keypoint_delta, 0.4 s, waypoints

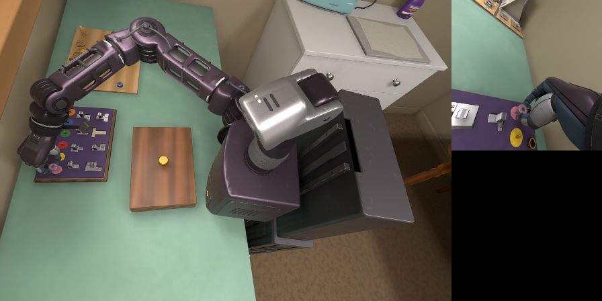R -320 644 231, -5 100 -5, -42 -6 -91, 7, tips 13 25 105, 13 51 106, 5 37 58, -8 34 52, -18 34 47. Base. Camera 1490, 20 87 45, 97 -23 0

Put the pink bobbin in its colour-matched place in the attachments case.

R501506500496499494502500506t500506499i501494499m500500500r500500500l500500500 B500500500
